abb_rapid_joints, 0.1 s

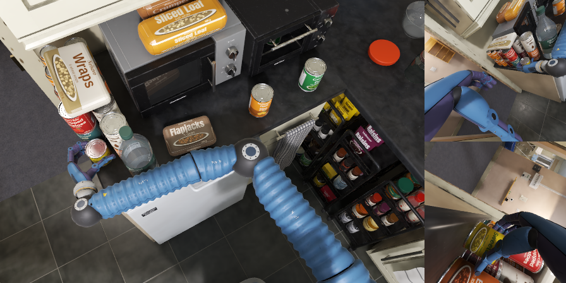R joints 101 0 -92 84 19 -93 16, 855 186 962, 61 -70 -36, 75 66 -1, 78, tips 15 -8 141, 23 85 142, 6 85 142, -10 85 138. L joints 122 64 -71 87 101 -92 -1, 700 497 1266, 0 0 -100, -87 50 0, 116, tips 15 27 139, 23 -111 142, 6 -111 142, -10 -112 137. Torso joints 229. Camera 304 64 1977, 36 -20 -91, -48 -88 0
T_ROB_R: MoveAbsJ [100.8,0.1,-92.4,84.2,18.8,-93.0,16.2], vmax, fine, tool0;
T_ROB_R: g_MoveTo 77.7;
T_ROB_R: Set_thumb [14.8,-7.8,141.3];
T_ROB_R: Set_index [23.0,85.1,142.1];
T_ROB_R: Set_middle [5.7,84.8,142.0];
T_ROB_R: Set_ring [-10.5,84.9,137.8];
T_ROB_L: MoveAbsJ [122.1,63.8,-71.2,87.2,101.1,-92.5,-0.8], vmax, fine, tool0;
T_ROB_L: g_MoveTo 116.2;
T_ROB_L: Set_thumb [15.2,26.9,138.8];
T_ROB_L: Set_index [23.0,-110.9,142.2];
T_ROB_L: Set_middle [6.0,-110.8,142.1];
T_ROB_L: Set_ring [-10.5,-111.5,137.5];
Set_torso [229.0];

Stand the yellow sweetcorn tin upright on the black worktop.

T_ROB_R: MoveAbsJ [100.8,0.2,-92.4,84.3,18.8,-93.0,16.2], vmax, fine, tool0;
T_ROB_R: g_MoveTo 63.7;
T_ROB_R: Set_thumb [14.8,6.8,145.1];
T_ROB_R: Set_index [22.0,76.7,141.1];
T_ROB_R: Set_middle [5.7,81.4,141.1];
T_ROB_R: Set_ring [-10.5,80.8,137.7];
